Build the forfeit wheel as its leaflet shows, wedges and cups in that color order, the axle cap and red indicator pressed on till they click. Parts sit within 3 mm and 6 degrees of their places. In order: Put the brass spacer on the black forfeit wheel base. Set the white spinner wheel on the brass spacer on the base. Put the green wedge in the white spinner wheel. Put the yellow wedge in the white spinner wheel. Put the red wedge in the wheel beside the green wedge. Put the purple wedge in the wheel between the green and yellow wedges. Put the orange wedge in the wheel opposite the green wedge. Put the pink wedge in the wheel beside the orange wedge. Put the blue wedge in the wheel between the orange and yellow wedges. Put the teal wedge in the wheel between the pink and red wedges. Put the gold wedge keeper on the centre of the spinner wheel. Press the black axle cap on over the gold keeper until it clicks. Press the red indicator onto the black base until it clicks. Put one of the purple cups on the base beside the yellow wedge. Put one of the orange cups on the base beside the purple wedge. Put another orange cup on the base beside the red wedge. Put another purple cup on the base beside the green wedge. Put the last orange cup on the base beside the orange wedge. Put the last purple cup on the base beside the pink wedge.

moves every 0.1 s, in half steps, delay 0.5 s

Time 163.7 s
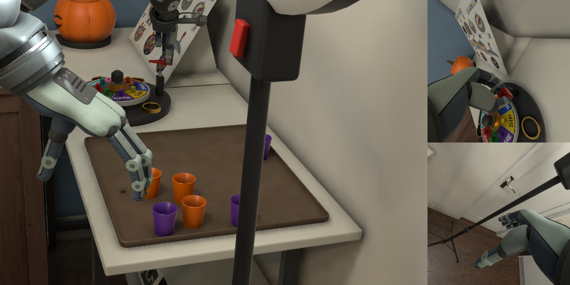C526 R477588406500600500600500490081t513490603i518589604m503590605r489590602e424532462 L482642659502600500517500402013t513474604i520449605m505449604r491464547e458555582

hold
hold
hold
hold
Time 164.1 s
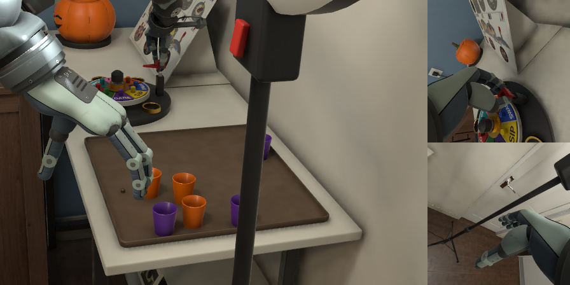C526 R477588407500600500600500490081t513490603i518589604m503590605r489590602e424532462 L479649665501600500531500405013t513474604i520449605m505450604r491464547e460561587

L500498496
hold
hold
hold
L496500500502508492500
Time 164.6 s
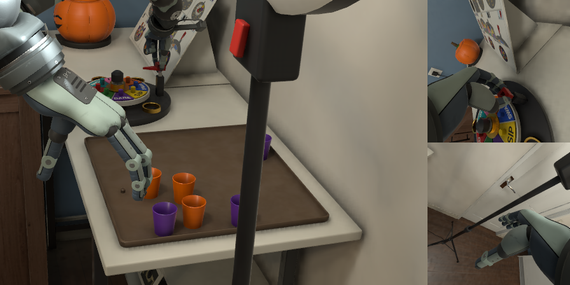C526 R477588406500600500600500490081t513490603i518589604m503590605r489590602e424532462 L479650665501600500531500405013t513474604i520448605m505450604r491464547e460561587

L494504500505514486500
L494510500504512490500
L496514500
L498516498
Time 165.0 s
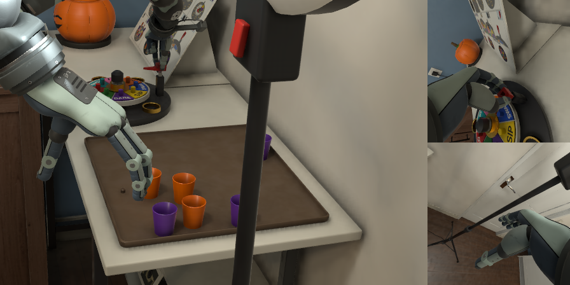C526 R477588406500600500600500490081t513490603i518589604m503590605r489590602e424532462 L479650665502600500531500405013t513474604i520448605m505450604r491464547e460561587

L498514498
L498508498
hold
hold
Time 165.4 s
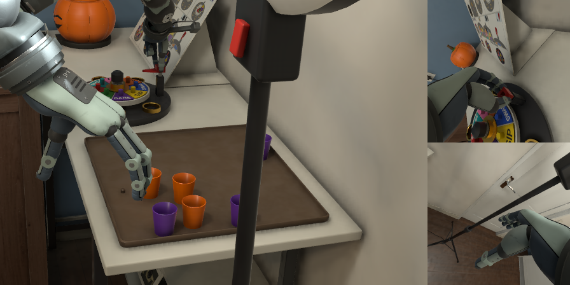C526 R477588406500600500600500490081t513490603i518589604m503590605r489590602e424532462 L478652666508600502524501403013t513474604i520448605m505449604r491464547e459560588

hold
L498508498t503470486i497517493
L498516498t504468485m499514493
L498520498t504468484i498518493
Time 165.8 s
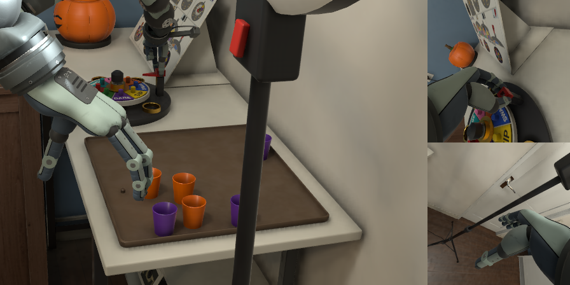C526 R477588406500600500600500490081t513490603i518589604m503590605r489590602e424532462 L479654666508600503524501403014t514475604i520448605m505449605r491464547e459562589

L496524498m500514493
L496524498
hold
hold
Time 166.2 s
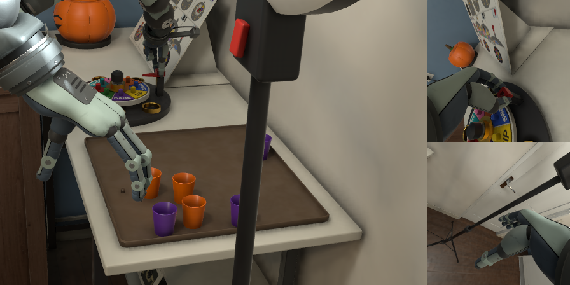C526 R477588406500600501600500490081t513490603i518589604m503590605r489590602e424531462 L479654665508600503524501403014t513475604i518447605m504449605r491464547e459562589

hold
L500512500
L500500500
L500496500
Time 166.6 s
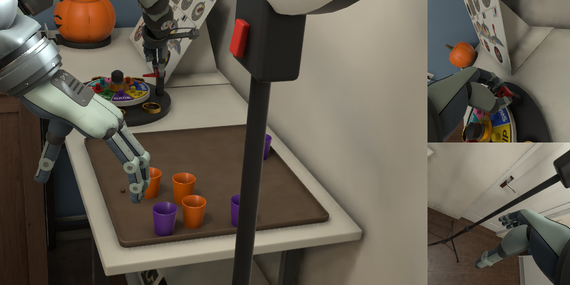C526 R477588405500600501600500490081t513490603i518589604m503590605r489590602e424532462 L478654665508600504524502403015t515476604i522448605m506449604r491464547e460563589

L500492498
L500492498i496516494m498514493
hold
hold
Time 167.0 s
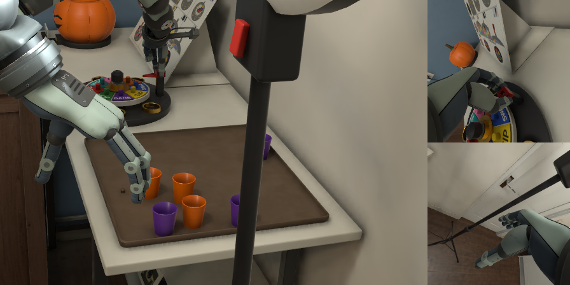C526 R477588406500600501600500490081t513490603i518589604m503590605r489590602e424532462 L478654665508600503524501403016t515477604i522448605m506449604r491464547e459562589

hold
Lt502474490i498513495m501511494
Lt501490498i499505499m501504499
Lt500501500i500499500m501500500
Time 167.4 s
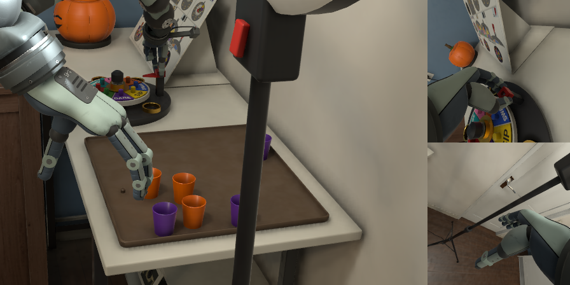C526 R477588406500600500600500490081t513490603i518589604m503590605r489590602e424532462 L479654665507600502524501403016t514477604i520447605m503449604r491464547e459561589

Lm500499500
Li500499500
Lt500500499i500499500m499499500
Lt500502500i500497500m499497500
Lt500505500i500494500m500493500r500501502
Lt499504500m502493500r500501504
Lt499501500i500497500m502495500r501501504
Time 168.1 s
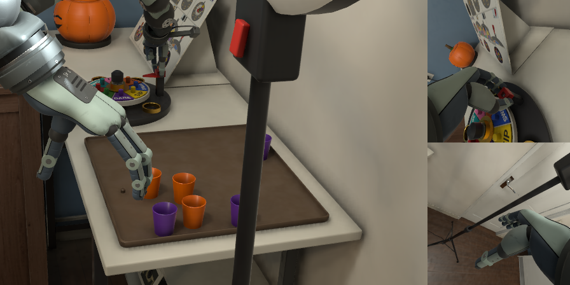C526 R477588406500600500600500490081t513490603i518589604m503590605r489590602e424531462 L479653666508600503524501403020t514479604i520446605m503448605r491464547e459561589

L498496498m502498500r501501505
L498484498r500501504
L500468496500502500500r500501504
L513452480500508500500
